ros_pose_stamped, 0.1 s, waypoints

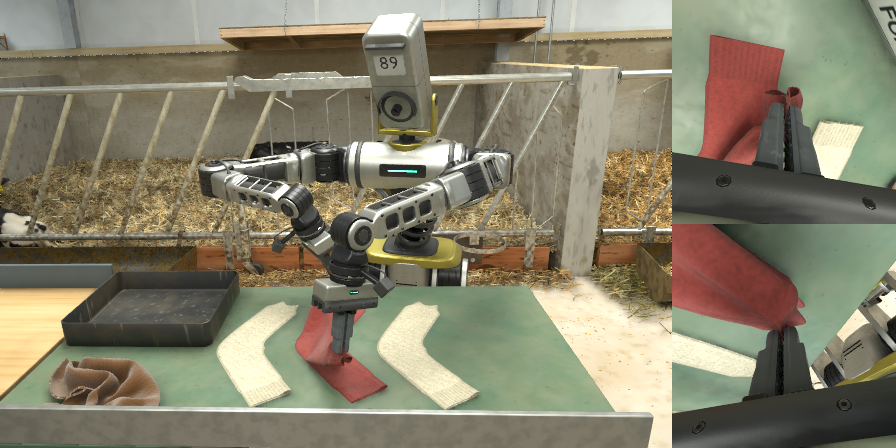R 301 -133 914, -27 31 -91, -75 -66 0, 3. L 605 -31 913, 18 -8 -98, 72 -67 18, 4. Base. Camera 1376 198 1406, -91 -27 -31, -28 96 -3
right_pose: {position: {x: 0.3006, y: -0.1327, z: 0.9137}, orientation: {x: -0.890, y: 0.405, z: 0.190, w: 0.086}}
right_gripper: {position: 0.0028}
left_pose: {position: {x: 0.6048, y: -0.0306, z: 0.9135}, orientation: {x: 0.912, y: 0.399, z: 0.065, w: 0.073}}
left_gripper: {position: 0.0037}
base: {forward: 0.0000, left: 0.0000, turn_left: 0.000}

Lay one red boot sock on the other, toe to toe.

right_pose: {position: {x: 0.2882, y: -0.1078, z: 0.8775}, orientation: {x: -0.893, y: 0.400, z: 0.188, w: 0.086}}
right_gripper: {position: 0.0022}
left_pose: {position: {x: 0.6002, y: -0.0034, z: 0.8758}, orientation: {x: 0.911, y: 0.399, z: 0.068, w: 0.078}}
left_gripper: {position: 0.0023}
base: {forward: -0.0001, left: 0.0000, turn_left: 0.000}
